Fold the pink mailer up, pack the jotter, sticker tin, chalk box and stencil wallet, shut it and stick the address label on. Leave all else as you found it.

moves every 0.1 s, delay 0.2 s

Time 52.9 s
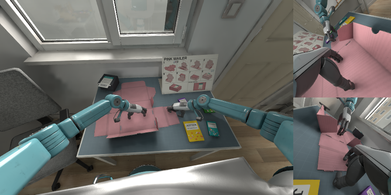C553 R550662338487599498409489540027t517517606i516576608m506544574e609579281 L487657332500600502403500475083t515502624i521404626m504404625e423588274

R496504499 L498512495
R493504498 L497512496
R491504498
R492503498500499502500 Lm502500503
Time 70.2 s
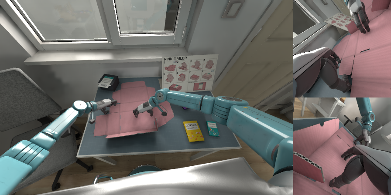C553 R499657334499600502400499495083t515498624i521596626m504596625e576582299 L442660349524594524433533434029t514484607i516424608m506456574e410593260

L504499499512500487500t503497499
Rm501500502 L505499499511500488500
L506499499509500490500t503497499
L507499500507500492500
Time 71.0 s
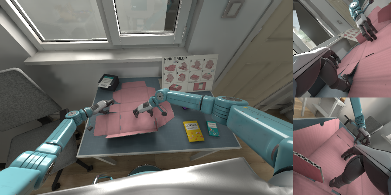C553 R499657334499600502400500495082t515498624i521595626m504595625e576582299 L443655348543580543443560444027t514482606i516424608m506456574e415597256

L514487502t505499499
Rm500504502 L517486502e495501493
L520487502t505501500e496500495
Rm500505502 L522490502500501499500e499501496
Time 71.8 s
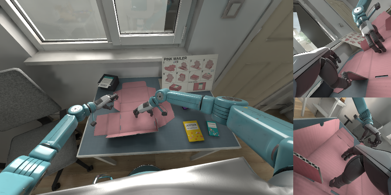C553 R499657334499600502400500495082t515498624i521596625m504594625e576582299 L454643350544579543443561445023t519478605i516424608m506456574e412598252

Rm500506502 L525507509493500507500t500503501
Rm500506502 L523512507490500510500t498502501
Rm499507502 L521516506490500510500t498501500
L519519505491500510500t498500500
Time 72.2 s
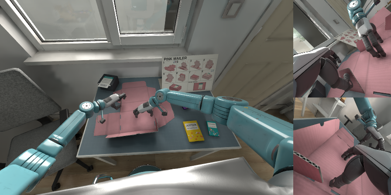C553 R499657334499600502400500494083t515498624i521596625m504595625e576582299 L465647353536587534438549439030t519485607i516424608m506456574e414595259

L517521504491500509500t498499500
L513521504492499508500e513491519
Rm500508502 L508514503t498499499e509494512
L502506502t499499499e504498504
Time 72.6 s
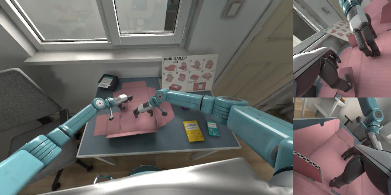C553 R499657334500600502400500494083t515498624i521596625m504595625e576582299 L471656354523595523433533434029t517484607i516424608m506456574e418591267

Lt499499499e501500500
hold
Rm499508502 L499498501t499499500
Rm499509502 L494483500499501501500
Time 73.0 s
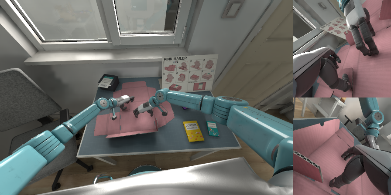C553 R499658334499600502400500494083t515498624i521596625m504595625e576582299 L472657354522595522433531433028t516483606i516424608m506456574e419591269

L487468500498502502500
L478463498496502504500
L472467495495500504500t501500500
L466477487494498505500
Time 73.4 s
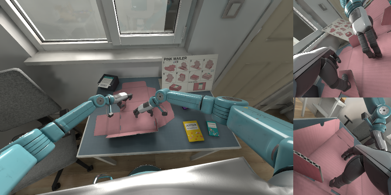C553 R499658334499600502400500494083t515498624i521596625m504595625e576582299 L467646353519596519430527434027t515482606i516424608m506456574e409585269

Rm499510502 L465488477494496505500
L477498463496493503500
L491505451498490501500
Ri500500501 L498507446499489500500
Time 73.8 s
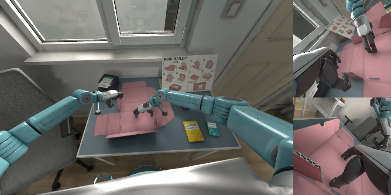C553 R499658334499600502400499494083t515498624i521596625m504595625e576582299 L454639343512598514433518428027t516482607i516424608m506456574e395580261

L499506446499488499500
Rm499510502 L499506447500488499500
Rm499511502 L499507447500488500500
L499507447500489500500
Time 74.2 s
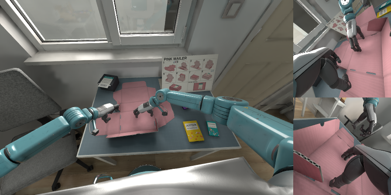C553 R499657334499600502400499494083t515498624i521596626m504595625e576582299 L453642320510598515446518417027t516482607i516424608m506456574e388585240

L498509448500489500500
Rm499511501 L498519458499490500500
L498529473499491500500
L498532494500494500500
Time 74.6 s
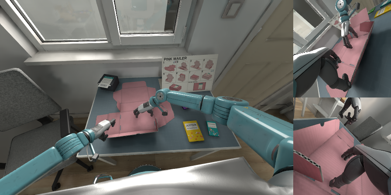C553 R499657334499600502400499494083t515498624i521596626m504595626e576582299 L452646298507598516460518410027t516482607i516424608m506456574e389588218

L498529510500497500500
Rm500511500 L498518512
hold
Rm499512500 L499502501
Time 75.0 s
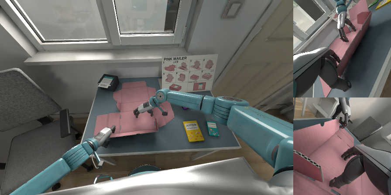C553 R499657334499600502400499494083t515498624i521596626m504596626e576582299 L452657298506598517466518408027t516482607i516424608m506456574e395593216

hold
L499500503
Rm499511501 L498494511500503500500
L498488520500507500500
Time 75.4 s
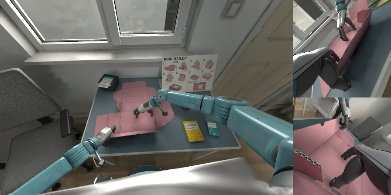C553 R499658334499600502400499494083t515498624i521596626m504596625e576582299 L452657299506598517466518408027t516482607i516424608m506456574e395593216

L501486524499512500500
L505486522499515500500
L508488519500518500500
L511490515500519500500
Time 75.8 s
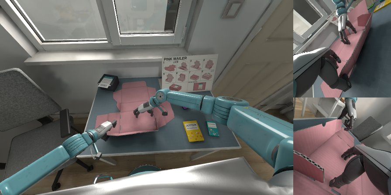C553 R499658334499600502400500494083t515498624i521596626m504596625e576582299 L453652307508599515452517414027t516482607i516424608m506456574e389588228

L513492513500520500500
L515493511499520499500
L516494509499519499500
L518495507500519500500
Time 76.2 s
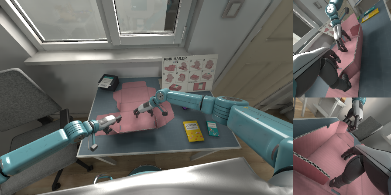C553 R499658334499600502400500494083t515498624i521596626m504596625e576582299 L458648312512598512429517432027t516483607i516424608m506456574e386580244

L521497505500519500500
L524499504499519500500
L527501500499516500500
L528503497499513499500
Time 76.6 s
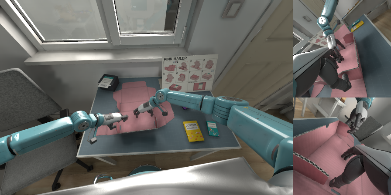C553 R499658334499600502400500494083t515498624i521596626m504596625e576582299 L467646314515599509413517454027t516483607i516424608m506456574e388575258

Rm499510501 L527507492499509499500t501500499
L525510489500505500500
L522513484500500500500
L517514483500497500500
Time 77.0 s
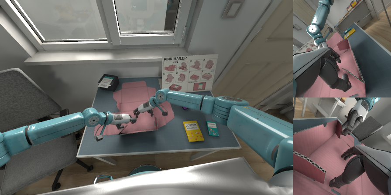C553 R499658334499600502400500494083t515498624i521596626m504596625e576582299 L478649311516599506407517467027t517482606i516424608m506456574e395577263

L509509489
Lt500501500
hold
Rm499510502
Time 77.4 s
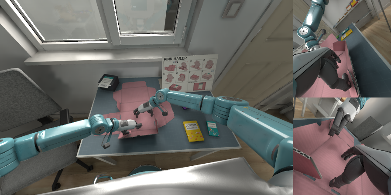C553 R499658334499600502400500494083t515498624i521596626m504596625e576582299 L483652306516599507408517464027t517482606i516424608m506456574e397582261

Lt500501500
hold
L499502501
L498503501t500501500
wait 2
Rm498511501
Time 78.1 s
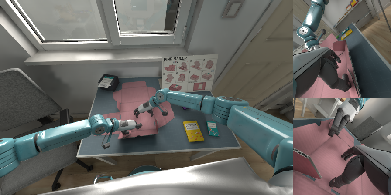C553 R499658334499600502400499494083t515498624i521596626m504596625e576582299 L483652306516599507408517464028t516483606i516424608m506456574e397582261

hold
L494495506
L484485515500502500500
L474479517500503499500
Rm499512501 L467479511t500499500e479473500
L466480499499502500500
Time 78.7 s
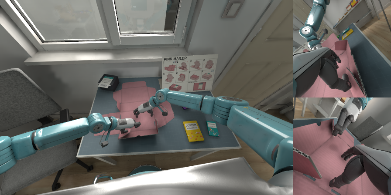C553 R499658334499600502400499494083t515498624i521596626m504596625e576582299 L478648310516599507408517466028t516483607i516424608m506456574e393576263

L468478489499503500500
L468481492500500499500
L462488507501495498500
L457495520501490497500
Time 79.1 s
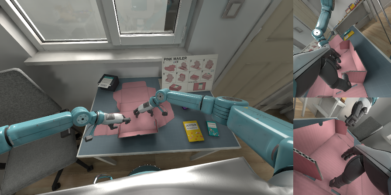C553 R499658334499600502400499494083t515498624i521596626m504596625e576582299 L465639308517598506407518469027t516482607i516424608m506456574e383567256

Rm499512501 L455500528501487496500
L455509526500487497500
Rm500512501 L455520519497488500500
L456529511494489502500
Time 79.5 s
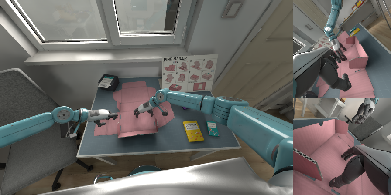C553 R499658334499600502400499494083t515498624i521596626m504596625e576582299 L447637316520597510413523455027t516482607i516424608m506456574e379566249

L459535506493490503500
L465538503494492503500e507511503
L474539502495494503500
L484535502496495502500
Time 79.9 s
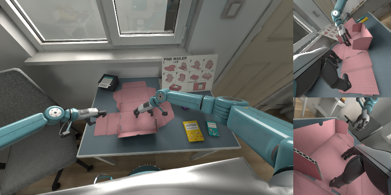C553 R499658334499600502400499494083t515498624i521596626m504596625e576582299 L429649320516599505421516441027t516482607i516424608m506456574e381571248

L496527502
L502517502
hold
Rm499511500 Lt500501500
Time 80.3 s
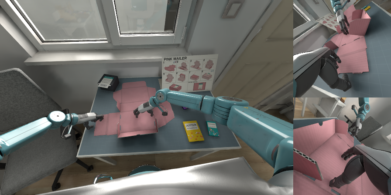C553 R499658334499600502400499494083t515498624i521596626m504596625e576582299 L424662320515599502424512436027t516482606i516424608m506456574e386576250

hold
hold
R502512497m499511501 L504505500
R503512497 L506505500
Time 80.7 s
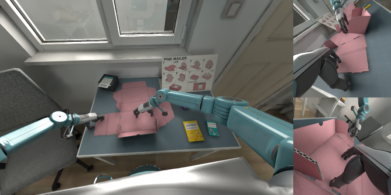C553 R499658334499600502400500494084t515498624i521596626m504597625e576582299 L424662321514599502424512436027t517482606i516424608m506456574e386576251

L508505500
L508504500
Ri500499499 L506503500501501494500
Rm499509502 L505502500502501487500t501500500
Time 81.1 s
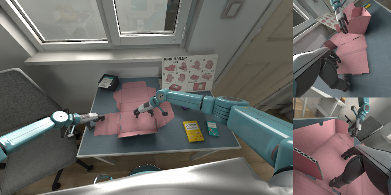C553 R499658334500600502400500494084t515498624i521597626m504597625e576582299 L426662321513599502424511436028t515483606i516424608m506456574e386576251

L504501500502500483500
Rm500509502 L504501500502500481500
Ri500500501m500509502 L504500500503500480500t502499500
L504499500503500481500
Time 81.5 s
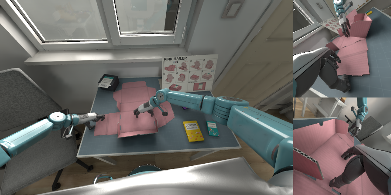C553 R499658334500600502400500494083t515498624i521595625m504597625e576582299 L426661321529596504427525437029t515484607i516424608m506456574e389582249

L505499500503500482500t503498500
Rm500508501 L506500500502501484500
L507500500502501487500t503497499e519514508
L508499500501500491500e514512503
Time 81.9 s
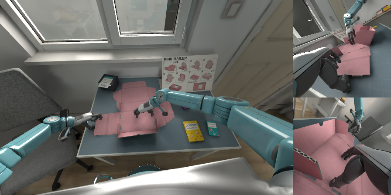C553 R499658334499600502400500494083t515498624i521596626m504597626e576582299 L426658321551586507435544438029t515484607i516424608m506456574e395587251

L509497500501500494500t503497499e506507498
L510495501
L512491502
L514488503t504498499
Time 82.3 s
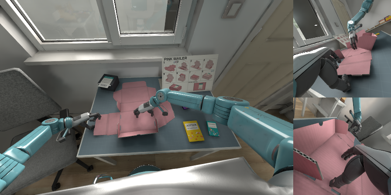C553 R500657334499600502400500494083t515498624i521595626m504596625e577582299 L426656320558581508439550439028t515483607i516424608m506456574e397588251

L517487503
L519486503
L521488503
L520491502501500499500
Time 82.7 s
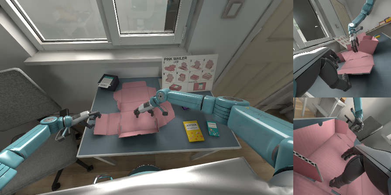C553 R500657334500600502400500495083t515498624i521595626m504596625e577581299 L429650321559581508439550439027t517482606i516424608m506456574e393587247

L510495500507499502500
L497498498514498505500
L488499496518498506500t500502501
L483499496518498506500t499502501
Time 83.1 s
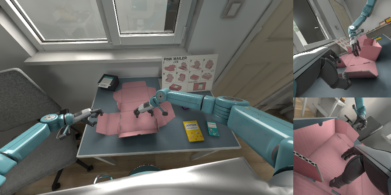C553 R499657334499600502400500495083t515498624i521595626m504596625e576581299 L432646321556581514438553442025t518480605i516424608m506456574e390586241

L479507496513498505500t498502501
L478514497507499504500
L486512499503500502500
L495505501501500501500
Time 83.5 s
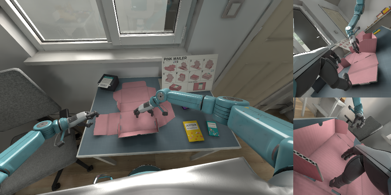C553 R499657334500600502400500495083t515498624i521595626m504596625e576581299 L424647320549581533435559452027t517482606i516424608m506456574e390588235

hold
hold
L502511501
L506520501499499501500
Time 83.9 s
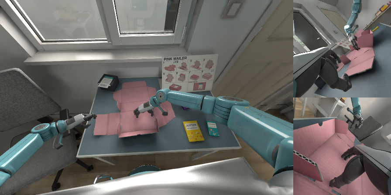C553 R499657334500600502400500495083t515498624i521595626m504596625e576581299 L422649320548581534434559453028t517483607i516424608m506456574e391588236

L512519502
L516513502
L519507503499500501500
L520501504499501500500
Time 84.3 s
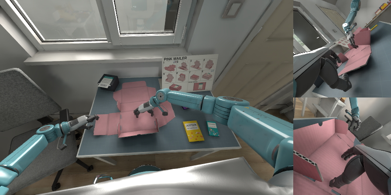C553 R499657334500600502400500495083t515498624i521595626m504596625e576581299 L426655320547581534434558453028t517483607i516424608m506456574e395592237

L517493504501507498500
L512484505502513497500
L509479504501510498500
L511478503500505499500
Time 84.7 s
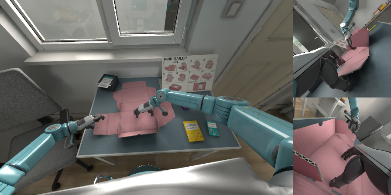C553 R499657334500600502400500495083t515498624i521595626m504596625e576581299 L433654321550581531431559457028t516483607i516424608m506456574e396592241

L513478502
L515478503499500501500
L517480504499500502500
L519481504498500503500e489488501
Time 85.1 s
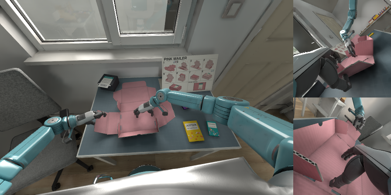C553 R499657334500600502400500495083t515498624i521595626m504596625e576581299 L438644322553580528429559462028t516483607i516424608m506456574e392589239

L521482505496500507500t500499499
L523484505493500512500
Rm500509502 L525487505492500514500
L526490505492500514500
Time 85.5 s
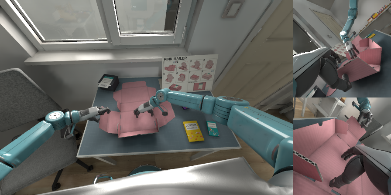C553 R499658334500600502400500495083t515498624i521595626m504596625e576582299 L447636323545586524424551460028t516483607i516424608m506456574e387583242

L527493505493500513500
L528496506493500512500
L529500506493500512500
L529503506492499512500
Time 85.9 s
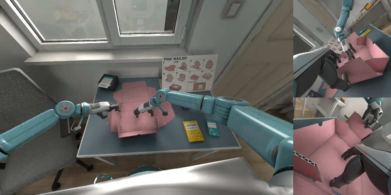C553 R499658334500600502400500495083t515498624i521595626m504596625e576582299 L457633325526595515415530456028t515483606i516424608m506456574e386574254

L528506506492499512500e521497532
L526509506492499512500m500502500e523499530
Rm500509501 L515509504495499508500m500502500
Lt503498499
